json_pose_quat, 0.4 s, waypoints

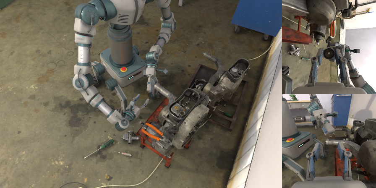R 430 -129 474, -36 93 -8, 93 36 0, 53. L 407 -58 487, 68 -61 -40, 17 -40 90, 35. Base. Camera 1025 -587 1575, -47 35 -81, 60 80 0
{"right": {"position": [0.430, -0.129, 0.474], "rotation": [0.561, -0.413, -0.606, -0.384], "gripper": 0.053}, "left": {"position": [0.407, -0.058, 0.487], "rotation": [0.478, 0.792, 0.270, 0.266], "gripper": 0.035}, "base": [0.000, 0.000, 0.000]}

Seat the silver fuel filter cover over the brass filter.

{"right": {"position": [0.428, -0.125, 0.473]}, "left": {"position": [0.404, -0.060, 0.497], "rotation": [0.512, 0.770, 0.266, 0.271], "gripper": 0.030}}
